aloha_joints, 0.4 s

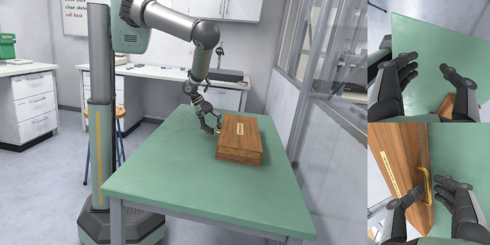R joints 78 41 -127 118 -50 -66 -3, 472 -246 52, 58 -19 -79, -75 25 -61, 21, tips 0 -20 144, 23 19 146, 0 19 146, -23 19 146. L joints 94 48 -114 111 -68 -6 -36, 466 246 136, 1 0 -100, 99 -14 1, 46, tips 0 33 145, 23 -31 147, 0 -31 147, -23 -31 147. Torso joints 854. Base. Camera 183 -1344 465, 11 94 -33, 99 -9 8
[1.634, 0.829, -1.995, 1.943, -1.194, -0.102, -0.625, 0.36, 0.000, 0.033, 0.145, 0.023, -0.031, 0.147, 0.000, -0.031, 0.147, -0.023, -0.031, 0.147, 1.359, 0.709, -2.209, 2.051, -0.880, -1.144, -0.047, 0.16, 0.000, -0.020, 0.144, 0.023, 0.019, 0.146, 0.000, 0.019, 0.146, -0.023, 0.019, 0.146, 0.854, 0.000, 0.000, 0.000]

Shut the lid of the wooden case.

[1.634, 0.830, -1.995, 1.944, -1.194, -0.102, -0.624, 0.36, 0.000, 0.033, 0.145, 0.023, -0.030, 0.147, 0.000, -0.030, 0.147, -0.023, -0.031, 0.147, 1.423, 0.769, -2.095, 2.111, -1.071, -0.889, 0.019, 0.27, 0.000, -0.028, 0.145, 0.023, 0.027, 0.146, 0.000, 0.027, 0.146, -0.023, 0.027, 0.146, 0.854, 0.000, 0.000, 0.000]
